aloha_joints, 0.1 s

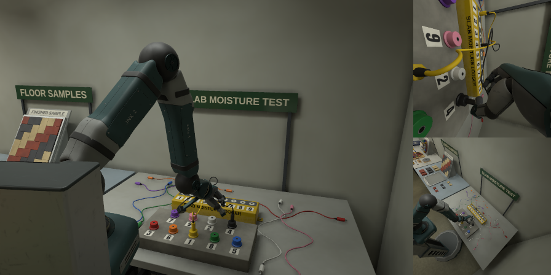R joints 36 37 135 -46 -53, 450 -305 104, 8 -65 -75, 100 7 4, 17, tips 17 25 106, 17 69 108, 6 44 76. Torso joints 729. Base. Camera -420 -315 597, 96 9 -25, 9 -100 0
[0.628, 0.641, 2.351, -0.804, -0.933, 0.17, 0.017, 0.025, 0.106, 0.017, 0.069, 0.108, 0.006, 0.044, 0.076, 0.729, 0.000, 0.000, 0.000]

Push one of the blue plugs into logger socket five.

[0.563, 0.467, 2.395, -0.660, -0.938, 0.17, 0.017, 0.025, 0.107, 0.017, 0.069, 0.108, 0.006, 0.044, 0.075, 0.729, 0.000, 0.000, 0.000]
